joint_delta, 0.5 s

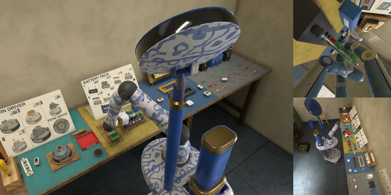R joints -35 46 -1 115 -74 70 157, 498 21 104, 40 -83 -39, 22 -33 92, 23, tips 0 29 103, 15 6 151, -14 4 151. Torso joints 531. Base. Camera -481 571 1138, 64 -45 -62, -57 -82 0

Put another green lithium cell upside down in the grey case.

R560477534507511421463485t500500500i486498495m514497495 B500500500
